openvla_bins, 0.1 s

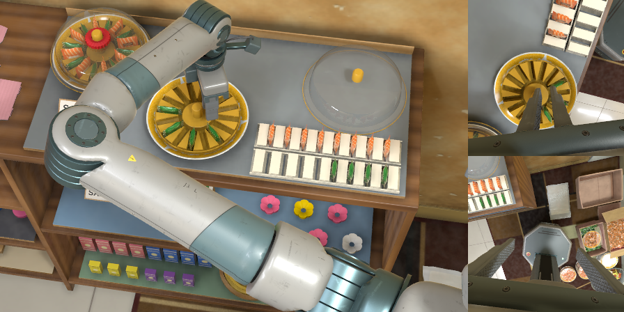R 439 48 1207, 1 51 86, 88 40 -25, 128. L -48 -95 1553, 0 51 86, 25 83 -49, 18. Base. Camera 2213, -1 -51 -86

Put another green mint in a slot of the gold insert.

128 128 128 128 128 128 255 148 135 124 128 116 109 37 128 128 128
